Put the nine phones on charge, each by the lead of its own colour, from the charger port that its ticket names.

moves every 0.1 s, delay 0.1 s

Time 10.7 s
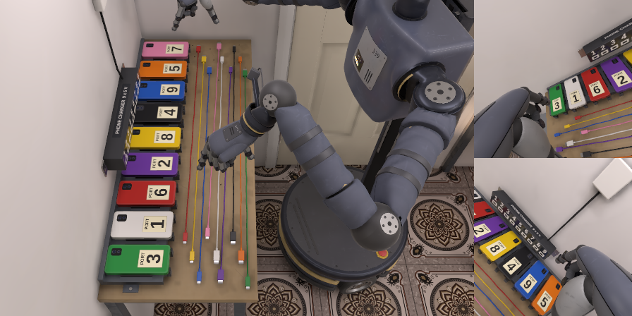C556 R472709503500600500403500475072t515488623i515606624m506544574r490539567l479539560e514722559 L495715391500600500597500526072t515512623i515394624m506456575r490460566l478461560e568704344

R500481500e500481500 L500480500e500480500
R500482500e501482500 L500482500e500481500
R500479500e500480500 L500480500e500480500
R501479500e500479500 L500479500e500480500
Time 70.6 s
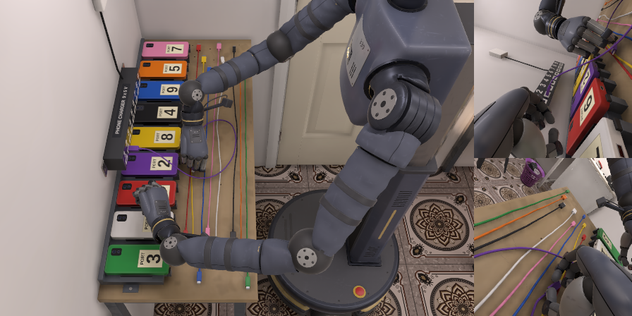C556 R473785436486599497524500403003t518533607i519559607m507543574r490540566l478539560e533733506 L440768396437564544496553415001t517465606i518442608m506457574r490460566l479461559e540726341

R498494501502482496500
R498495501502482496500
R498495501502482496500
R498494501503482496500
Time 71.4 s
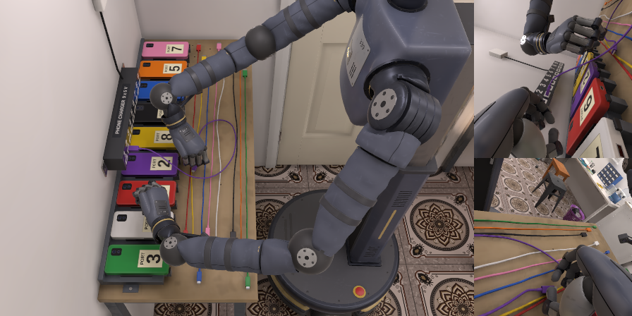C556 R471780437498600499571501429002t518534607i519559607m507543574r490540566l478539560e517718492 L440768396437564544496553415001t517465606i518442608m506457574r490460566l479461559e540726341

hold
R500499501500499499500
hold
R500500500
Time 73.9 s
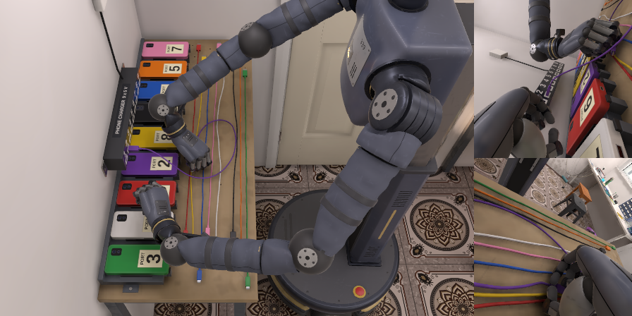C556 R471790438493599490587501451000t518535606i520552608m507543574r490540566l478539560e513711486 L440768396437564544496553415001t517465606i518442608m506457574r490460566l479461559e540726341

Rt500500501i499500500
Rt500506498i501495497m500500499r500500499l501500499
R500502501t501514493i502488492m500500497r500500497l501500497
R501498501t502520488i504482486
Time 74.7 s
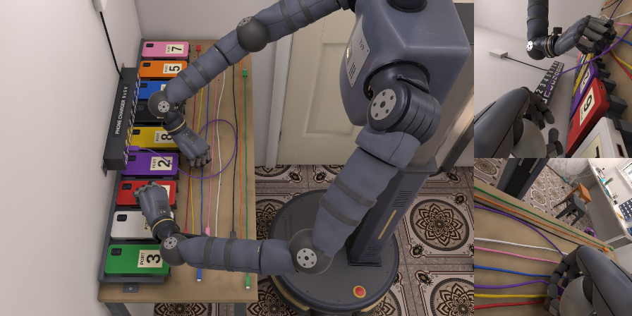C556 R472786438493599490587501451000t518538606i519550608m507544569r490540561l479539555e512710491 L440768396437564544496553415001t517465606i518442608m506457574r490460566l479461559e540726341

R501495499t501511494i503489492m500500497r500501497l500500498
Rt501510495i502490493m500500497l500501498
Rm500500497r500501498l500501498
Rm500500497r500501498
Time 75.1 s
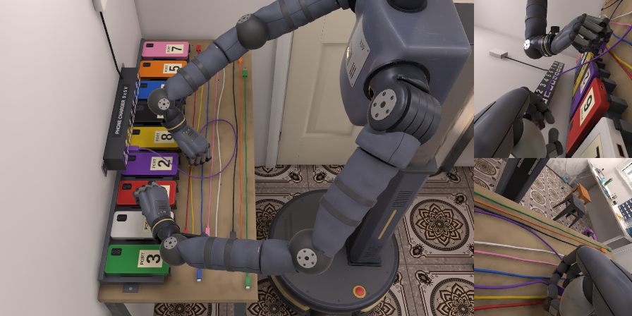C556 R472784438494599490587501451000t518538606i519550608m507544565r490540558l479540553e511710493 L440768396437564544496553415001t517465606i518442608m506457574r490460566l479461559e540726341

Rm500501498l500501499
Rr499501499
Rt501511494i502489492r499501499l500501499
R500500500499503500500r499502499
R501499499499506500500t501512493i502488491l500501500
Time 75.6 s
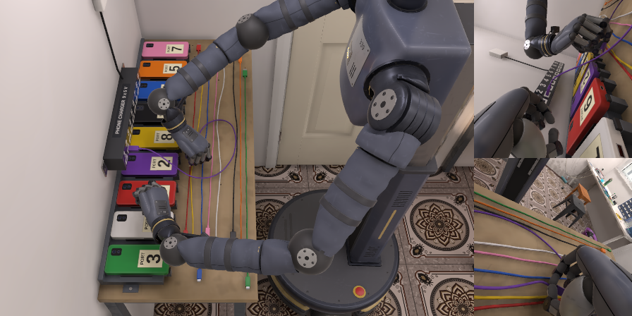C556 R472784438494599490587501451000t518538606i520550608m507545563r490542556l478541551e511710493 L440768396437564544496553415001t517465606i518442608m506457574r490460566l479461559e540726341

R501498499500510500500
R501498498500514501500
R501498497499516501500
R501498496499517500500t501513493
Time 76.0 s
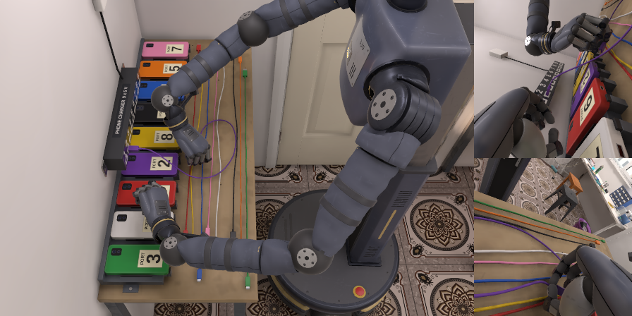C556 R472784438492599491579501438000t518538606i520550608m507545563r490543556l478542551e513712500 L440768396437564544496553415001t517465606i518442608m506457574r490460566l479461559e540726341

R501498496499518500500i502487491
R501498497499518501500t501514492
R502498497499517501500i503486490
R501498497499517501500
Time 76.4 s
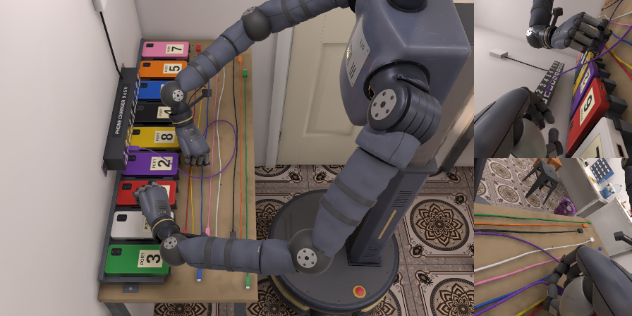C556 R472783436489599492559501420000t518538607i520550608m507545563r490543556l478542551e515715509 L440768396437564544496553415001t517465606i518442608m506457574r490460566l479461559e540726341

R501499497499517501500t501515491i503486489
R500499496499517500500e505501514
R498499496499517500500
R497500496499517501500
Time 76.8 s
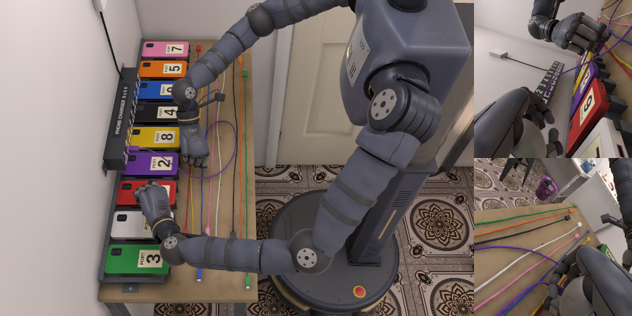C556 R473782434486599495536500407000t518538607i519550608m507545563r490543556l478542551e518716515 L440768396437564544496553415001t517465606i518442608m506457574r490460566l479461559e540726341

R496502497499518501500
R496502497499517501500
R496501497499516501500
R496501497500515500500
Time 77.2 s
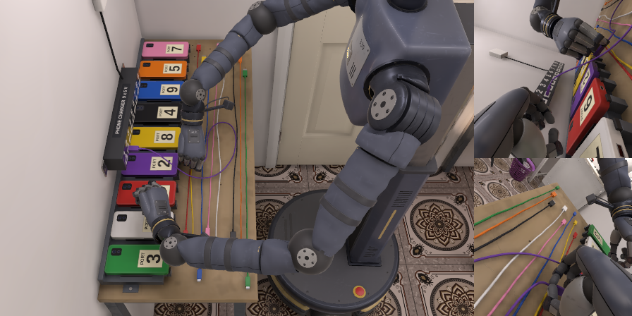C556 R471783433484599497511499401000t518538607i519550608m507545563r490543556l478542551e520718519 L440768396437564544496553415001t517465606i518442608m506457574r490460566l479461559e540726341

R497501497500512500500
R498500498500508501500
hold
R500500500500501500500
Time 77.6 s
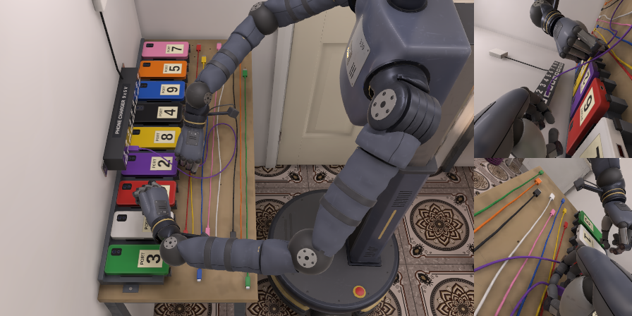C556 R469783432483599500493499400000t518538607i519550608m507545563r490543556l478542551e521719519 L440768396437564544496553415001t517465606i518442608m506457574r490460566l479461559e540726341

hold
hold
R500501500500500497500
R499501500500500493500
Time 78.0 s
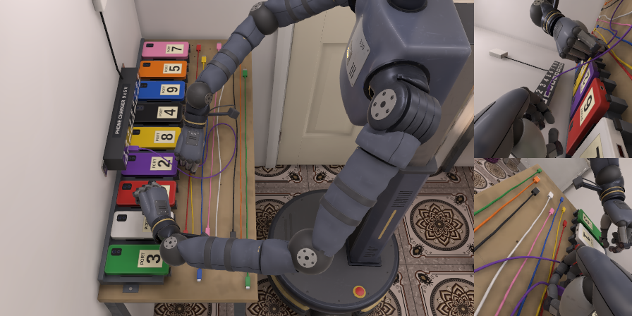C556 R469783432484599500492499400000t518538607i519550608m507545563r490543556l478542551e521719519 L440768396437564544496553415001t517465606i518442608m506457574r490460566l479461559e540726341

R498500500500500489500
R498501499500500487500
R498500499500500489500
R499500499500500492500
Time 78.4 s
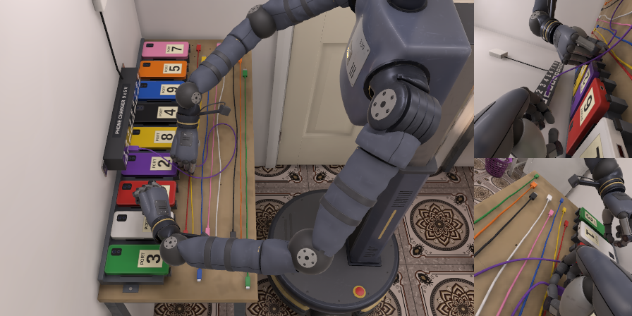C556 R469784432500600500491500400000t518538607i519550608m507545563r490543556l478542551e519718515 L440768396437564544496553415001t517465606i518442608m506457574r490460566l479461559e540726341

R500500500500500496500
hold
hold
hold
R504499500
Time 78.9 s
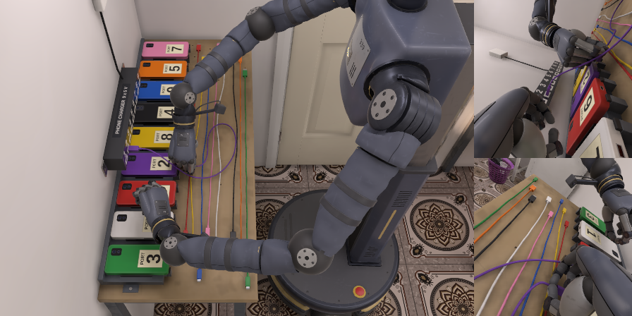C556 R469784432505600500492501400000t518538607i519550608m507545563r490543556l478542551e518718512 L440768396437564544496553415001t517465606i518442608m506457574r490460566l479461559e540726341

R510498501e501498509
R519497502
R525495503
R530496503500500499500
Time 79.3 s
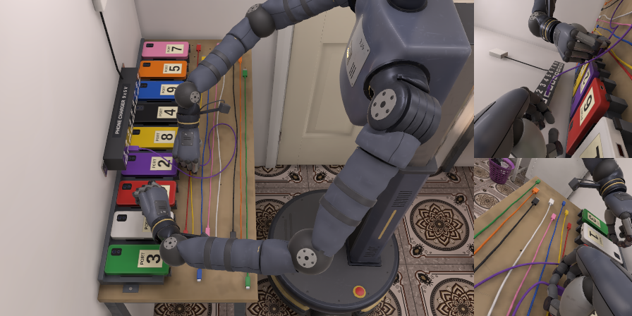C556 R473783432505600500491501400000t518538607i519550608m507545563r490543556l478542551e519717516 L440769396437564544496553415001t517465606i518442608m506457574r490460566l479461559e540726341

R533497502
R535498502
R535499502
R532499502
